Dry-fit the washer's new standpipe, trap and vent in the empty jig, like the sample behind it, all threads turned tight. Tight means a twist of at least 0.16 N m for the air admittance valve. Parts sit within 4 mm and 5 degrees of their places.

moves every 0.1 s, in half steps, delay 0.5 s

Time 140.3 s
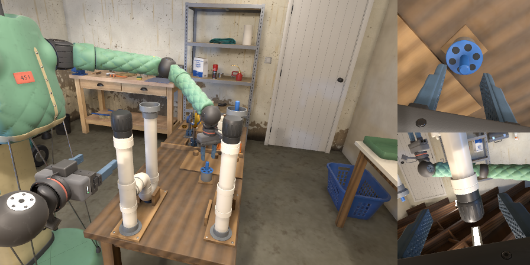C522 R441573382521504598402500521086e317522290 L518631497500600500411500454045e454538600

L496536500
L498514502
L498502502
hold
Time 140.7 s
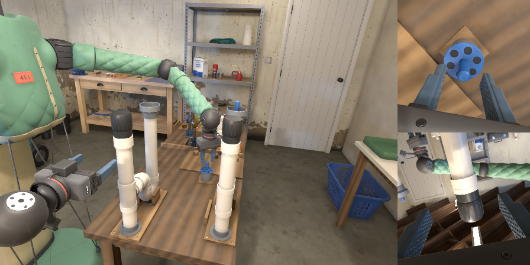C522 R441573382521504598402500521086e317522290 L518639497500600500411500454045e454543599

L498498502500500500460
L500498502500500500460
L500498502500500500460
L498498502498500500476
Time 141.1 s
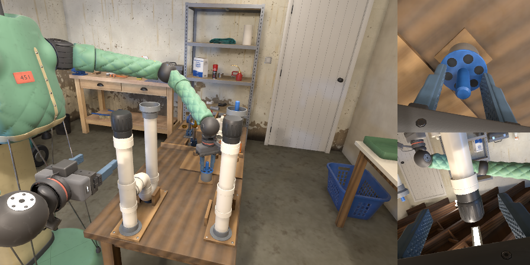C522 R441573382521504598402500521086e317522290 L518645497500600500411500454045e454545598

hold
hold
hold
hold
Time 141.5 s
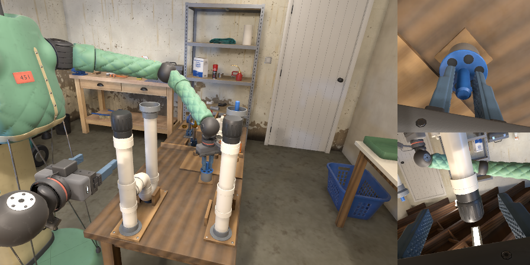C522 R441573382521504598402500521086e317522290 L518645497500600500411500454015e454545597

L498474502
L498448502
L498430502
L496422500e506468497
L487408495500498500500e506456499
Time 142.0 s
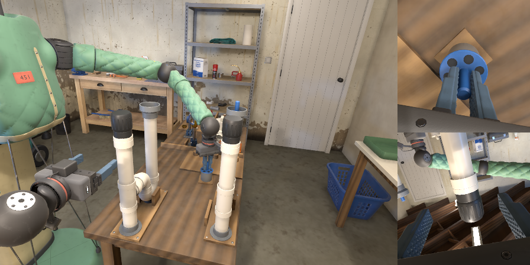C522 R441573382521504598402500522086e317522290 L518645497500600500411500454015e454545598

L479400490
L466396485500498500500
L460396482500498500500
L456398480e505454493
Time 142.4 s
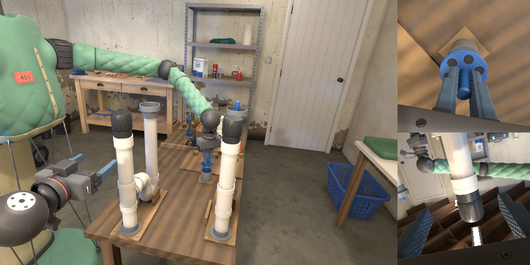C522 R441573382521504598402500521086e317522290 L518633497500600499411500454015e454540601

L454396476500498502500
L454398476500496502500
L456400476
L456400478500498500500e505458487
